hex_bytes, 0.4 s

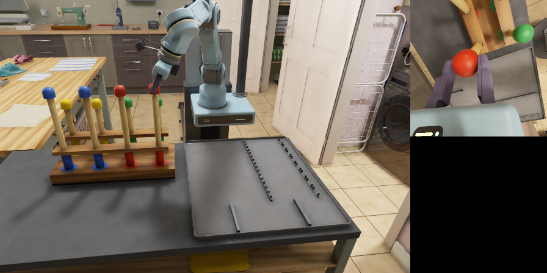R -148 287 828, -44 90 2, 5 0 100, 32. Base. Camera 1478, 1 49 87, 100 -1 0

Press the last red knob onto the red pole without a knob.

7FA7FA80380080080057D800800800
